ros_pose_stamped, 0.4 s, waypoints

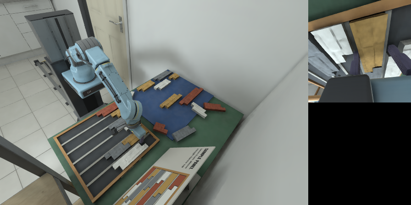R 703 -63 34, 0 0 -100, 100 -2 0, 62. Camera 1012 -289 700, -43 52 -74, 72 69 7
pose: {position: {x: 0.7027, y: -0.0626, z: 0.0344}, orientation: {x: 0.713, y: 0.701, z: 0.000, w: 0.003}}
gripper: {position: 0.0617}

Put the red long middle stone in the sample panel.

pose: {position: {x: 0.7026, y: -0.0629, z: 0.0465}, orientation: {x: 0.713, y: 0.701, z: 0.000, w: 0.004}}
gripper: {position: 0.0602}
